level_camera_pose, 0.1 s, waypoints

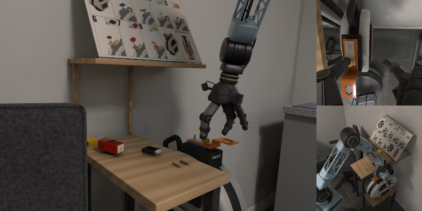R 213 209 830, -12 98 13, 80 1 60, 89, tips 0 -64 175, 30 125 157, 0 48 178, -30 125 157. Base. Camera 1059, 1 15 99, 100 -3 0
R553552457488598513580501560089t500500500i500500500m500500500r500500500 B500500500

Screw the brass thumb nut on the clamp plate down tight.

R556553452490599513578500563069t500520500i500500501
